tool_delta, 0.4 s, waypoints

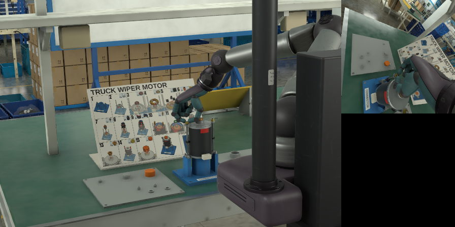R 38 482 1786, -2 100 0, -96 -2 29, 0, tips 17 36 106, 18 57 107, 7 44 73, -10 41 65, -21 39 59. Base. Camera 662, -1 24 97, 100 3 0

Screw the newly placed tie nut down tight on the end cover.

R502498502501499574501t501504499i501494498m500500497r500500497l500501498 B500500500
